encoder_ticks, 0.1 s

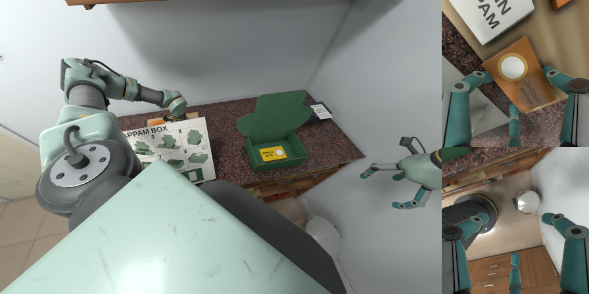R joints 106 42 -119 93 -104 85 -72, 533 -274 1028, 0 0 -100, 6 -100 0, 101, tips 0 -59 147, 51 29 147, -51 29 146. L joints 85 76 -123 97 -114 60 58, 367 502 845, 0 0 -100, 65 76 0, 86, tips 0 58 147, 39 -27 146, -40 -26 147. Torso joints 460. Base. Head 37 55. Camera 83 44 1484, 45 34 -82, 61 -79 0
3250,2529,694,3103,867,3011,1225,101,0,-59,147,51,29,147,-51,29,146,3011,2907,643,3153,754,2735,2708,86,0,58,147,39,-27,146,-40,-26,147,460,0,0,2048,2473,2678

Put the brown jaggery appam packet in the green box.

3250,2530,694,3103,867,3011,1226,102,0,-59,147,50,29,147,-51,29,146,3034,2919,647,3169,745,2766,2697,71,0,40,146,35,-11,144,-36,-13,145,460,0,0,2048,2473,2677
